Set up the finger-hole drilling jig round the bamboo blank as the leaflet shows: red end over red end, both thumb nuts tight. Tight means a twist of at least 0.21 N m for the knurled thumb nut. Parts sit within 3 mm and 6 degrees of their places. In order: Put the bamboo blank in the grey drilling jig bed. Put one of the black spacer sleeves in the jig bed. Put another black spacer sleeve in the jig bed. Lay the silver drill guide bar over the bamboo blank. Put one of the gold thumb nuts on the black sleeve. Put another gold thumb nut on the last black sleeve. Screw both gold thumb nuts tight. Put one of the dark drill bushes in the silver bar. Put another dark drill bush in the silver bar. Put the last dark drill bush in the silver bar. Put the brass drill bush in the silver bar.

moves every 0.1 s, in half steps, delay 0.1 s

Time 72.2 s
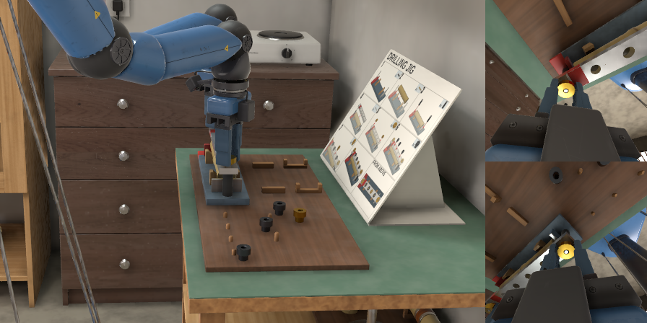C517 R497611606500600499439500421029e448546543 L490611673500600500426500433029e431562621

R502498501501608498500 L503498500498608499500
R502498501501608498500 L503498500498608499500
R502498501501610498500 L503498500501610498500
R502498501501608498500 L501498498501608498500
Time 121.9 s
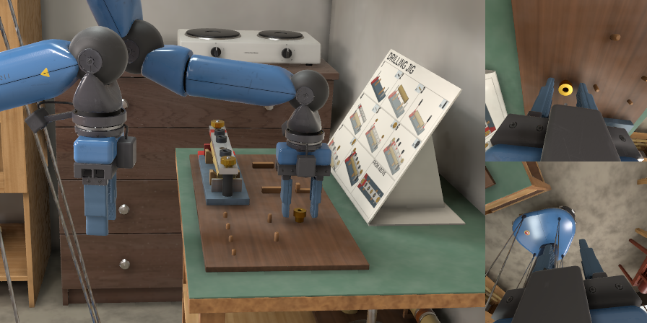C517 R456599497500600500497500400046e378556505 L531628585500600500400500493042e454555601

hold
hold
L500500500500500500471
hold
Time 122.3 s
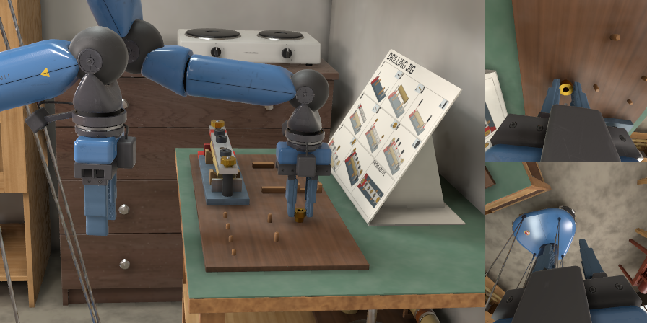C517 R456599497500600500497500400046e378556505 L531628585500600500400500493023e454555601

hold
L500496500
L499478502
L497456505
L486440520
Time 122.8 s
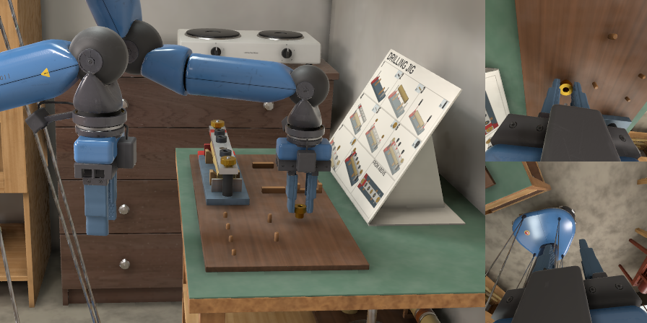C517 R456599497500600500497500400046e378556505 L531623586500600500400500493023e453556601

L472434536
L457442558
L445454571
L439464579
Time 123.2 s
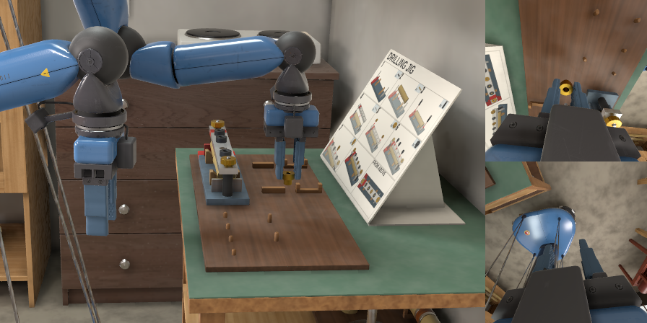C517 R456599497500600500497500400046e378556505 L522610597501600500400501493023e443560606

L438468584502498501500
L438472584
L438472584
L437472583
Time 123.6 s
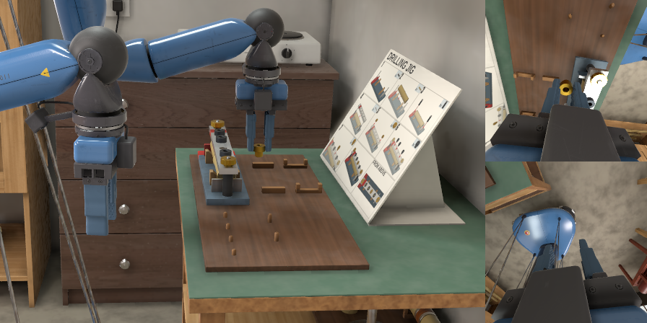C517 R456599497500600500497500400046e378556505 L509603615501600500400501492023e431563610

L438478581499498502500
L444494576
L452512564
L468528541
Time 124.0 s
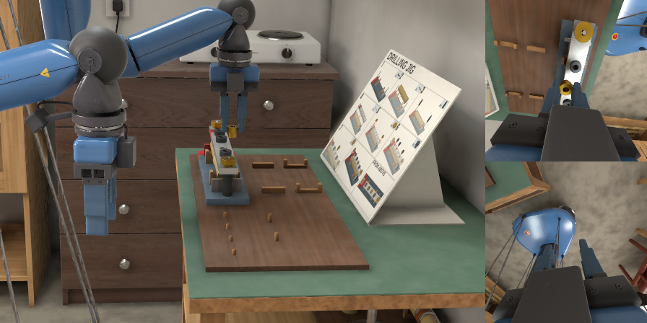C517 R456599497500600500497500400046e378556505 L496602631500600499400500491023e422563610

L485536521
L494526508
hold
hold
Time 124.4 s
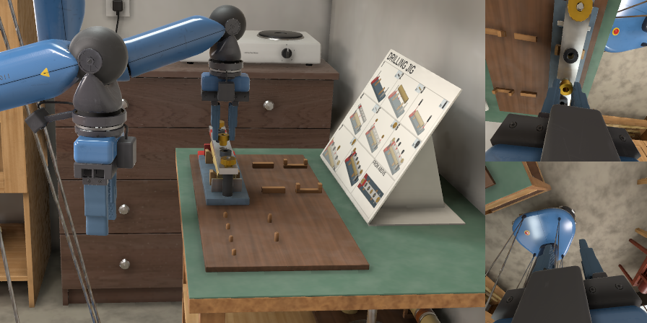C517 R456599497500600500497500400046e378556505 L494607634500600500400500491023e420564609

hold
L500508500
L502516501
L502522501
L500520500
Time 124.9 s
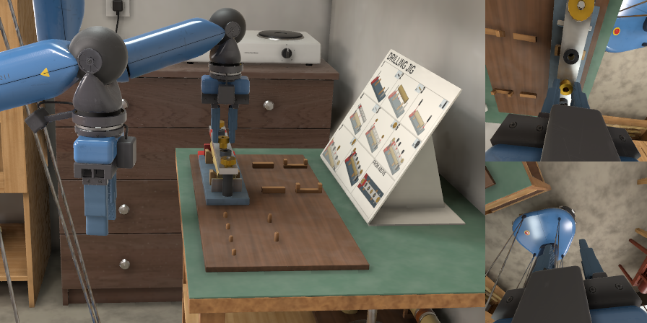C517 R456599497500600500497500400046e378556505 L494610634500600499400500491023e420564609

L500512500501500498500
hold
hold
L500502500500500500521
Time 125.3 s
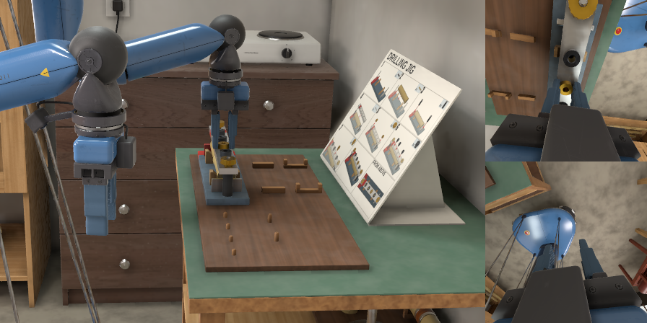C517 R456599497500600500497500400046e378556505 L494612634500600500400500491023e419564609

hold
hold
hold
hold
hold
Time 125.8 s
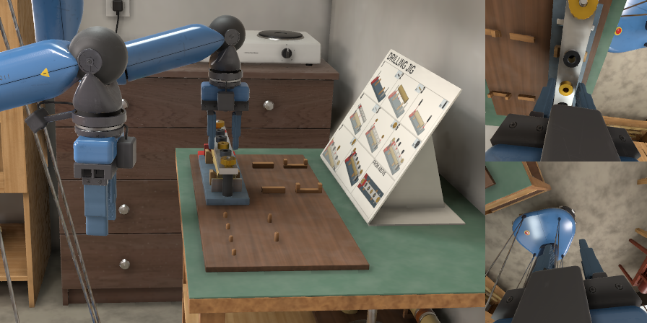C517 R456599497500600500497500400046e378556505 L494612634500600500400500491044e419564609

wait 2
R500496500 L500496500
R500484500e497482500 L500484500e502482501
R500470500e497464500 L500468500e502466501
R500458500e500458500 L500458500e502458501
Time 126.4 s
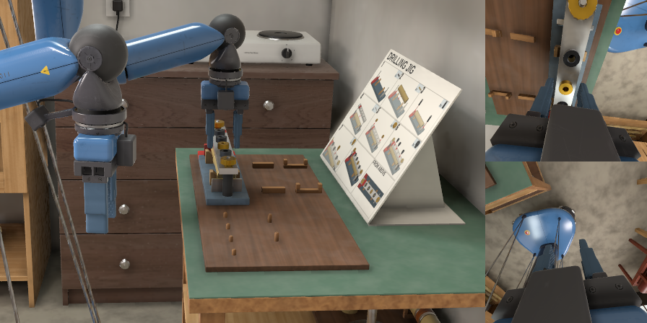C517 R456597497500600500497500400046e378552505 L494609634500600500400500491044e419560609

R500448500e503460500 L500450500e502460501
R500448500e500460500 L500450500e502460501
R500458500e500460500 L500458500e502460501
R500462500e499460502 L500460500e502460501
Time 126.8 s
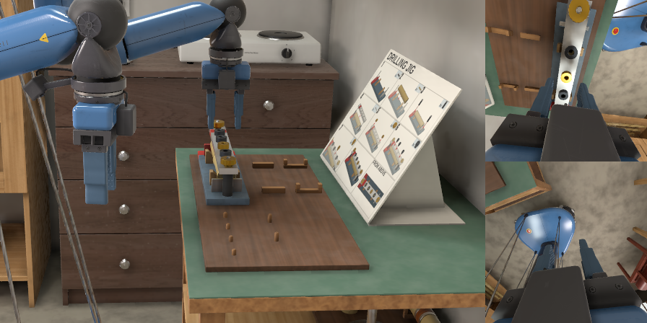C517 R456586497500600500497500400046e378543504 L494599634500600500400500491044e419551609

R500462500e499460502 L500460500e502460501
R500462500e498460499 L500462500e500460500
R500462500e497460500 L500464500e500460500
R500470500e497458500 L498470499e500460500
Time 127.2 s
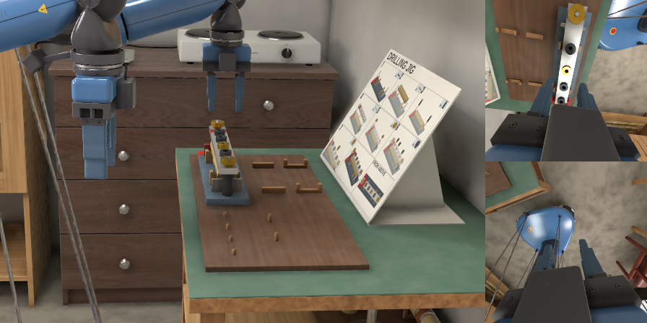C517 R456577497500600500497500400046e378534504 L494590634500600500400500491044e419542609

R500484500e497472500 L498484499e498472499
L500496500
hold
hold
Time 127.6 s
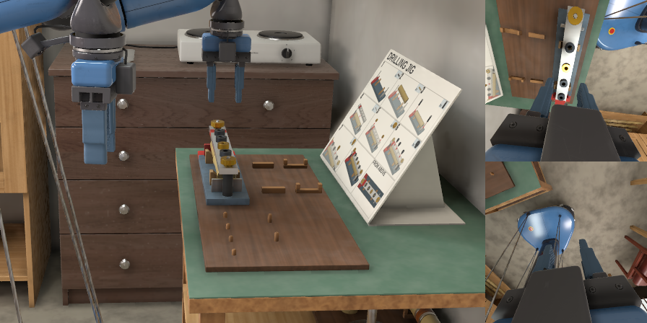C517 R456574497500600500497500400046e378530505 L494587634500600500400500491044e419538609

hold
hold
hold
hold
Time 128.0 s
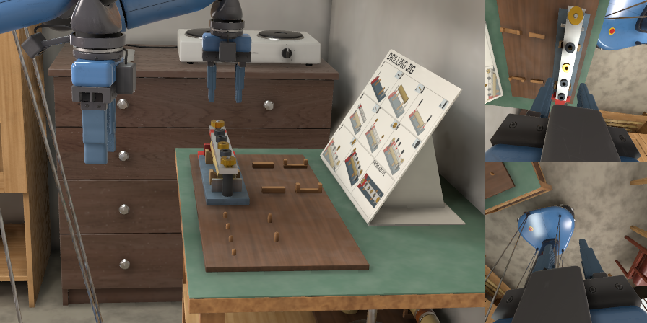C517 R456574497500600500497500400046e378530505 L494587634500600500400500491044e419538609

hold
hold
hold
hold
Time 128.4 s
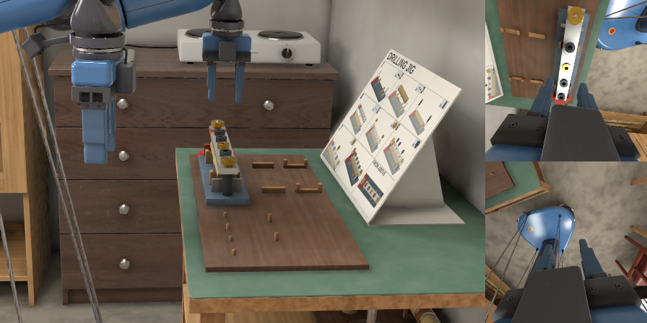C517 R456574497500600500497500400046e378530505 L494587634500600500400500491044e419538609

done
